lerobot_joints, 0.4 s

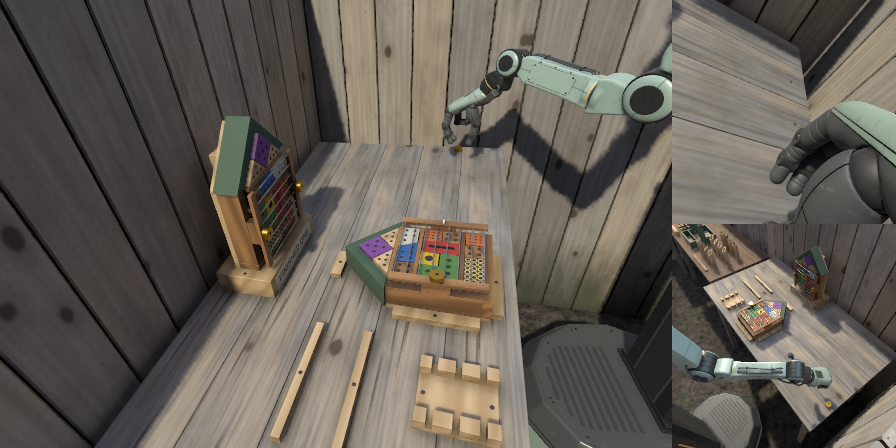R joints 51 13 85 12 -64 -19, 489 -412 95, -2 2 -100, 84 -55 -2, 37, tips 19 28 149, 31 84 150, 8 84 150, -13 48 79. Torso joints 831. Base. Camera 698 751 637, 15 -79 -59, -99 -11 -10
{"j1.pos": 50.6, "j2.pos": 13.2, "j3.pos": 84.6, "j4.pos": 11.5, "j5.pos": -63.8, "j6.pos": -19.1, "grip.pos": 32, "thumb_x.pos": 19.4, "thumb_y.pos": 28.2, "thumb_z.pos": 148.5, "index_x.pos": 30.8, "index_y.pos": 83.7, "index_z.pos": 150.1, "middle_x.pos": 7.7, "middle_y.pos": 84.1, "middle_z.pos": 150.3, "ring_x.pos": -13.3, "ring_y.pos": 48.2, "ring_z.pos": 79.4, "t1.pos": 831.3, "forward.pos": 0.0, "left.pos": 0.0, "turn_left.pos": 0.0}

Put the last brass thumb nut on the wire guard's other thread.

{"j1.pos": 59.3, "j2.pos": 24.1, "j3.pos": 63.1, "j4.pos": 21.9, "j5.pos": -58.0, "j6.pos": -39.4, "grip.pos": 32, "thumb_x.pos": 19.5, "thumb_y.pos": 28.2, "thumb_z.pos": 148.5, "index_x.pos": 30.8, "index_y.pos": 83.7, "index_z.pos": 150.1, "middle_x.pos": 7.7, "middle_y.pos": 84.1, "middle_z.pos": 150.2, "ring_x.pos": -13.3, "ring_y.pos": 48.2, "ring_z.pos": 79.5, "t1.pos": 831.3, "forward.pos": 0.0, "left.pos": 0.0, "turn_left.pos": 0.0}
